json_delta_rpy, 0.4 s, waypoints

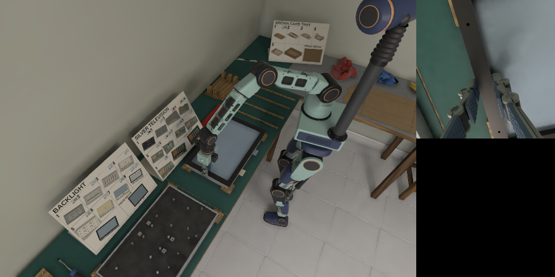R 473 402 56, 0 0 -100, -20 -98 0, 23. Base. Camera 199 1124 1226, 23 -61 -76, -94 -35 0

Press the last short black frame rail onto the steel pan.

{"arm": {"position": {"x": 0.0, "y": 0.0, "z": -1.0}, "rotation": {"roll": 0.1, "pitch": 0.0, "yaw": 0.0}, "grip": 0.28}, "base": {"forward": 0.1, "left": -0.2, "turn_left": 0.0}}
